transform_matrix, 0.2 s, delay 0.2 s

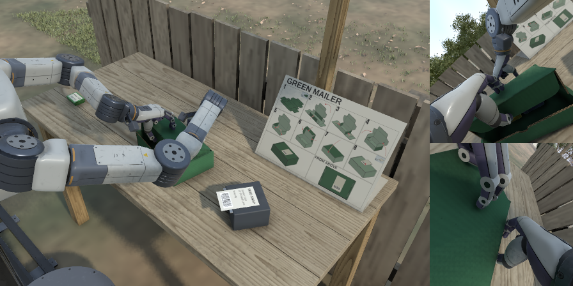R 650 -30 52, -1 -5 -100, 15 99 -5, 43, tips 14 21 124, 23 79 125, 6 78 124, -10 40 63, -21 39 57. L 527 -5 123, 31 -1 -95, -95 3 -31, 57, tips 15 -10 125, 23 -82 125, 6 -83 125, -10 -40 66, -21 -39 60. Base. Camera 28 -958 956, 46 61 -64, 80 -61 -1
right matrix: -0.989 0.146 -0.009 0.650 0.146 0.988 -0.052 -0.030 0.002 -0.053 -0.999 0.052; gripper: 0.043; thumb: 0.014 0.021 0.124; index: 0.023 0.079 0.125; middle: 0.006 0.078 0.124; ring: -0.010 0.040 0.063; little: -0.021 0.039 0.057
left matrix: -0.034 -0.952 0.306 0.527 -0.999 0.032 -0.012 -0.005 0.002 -0.306 -0.952 0.123; gripper: 0.057; thumb: 0.015 -0.010 0.125; index: 0.023 -0.082 0.125; middle: 0.006 -0.083 0.125; ring: -0.010 -0.040 0.066; little: -0.021 -0.039 0.060
base: 0.000 0.000 0.000

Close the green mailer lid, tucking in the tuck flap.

right matrix: -0.989 0.146 -0.009 0.650 0.146 0.988 -0.052 -0.030 0.001 -0.053 -0.999 0.051; gripper: 0.053; thumb: 0.015 0.014 0.124; index: 0.024 0.082 0.125; middle: 0.006 0.082 0.125; ring: -0.010 0.041 0.059; little: -0.021 0.040 0.053
left matrix: -0.032 -0.950 0.310 0.529 -1.000 0.029 -0.012 -0.005 0.002 -0.311 -0.951 0.123; gripper: 0.040; thumb: 0.017 -0.018 0.124; index: 0.023 -0.083 0.125; ring: -0.010 -0.041 0.065
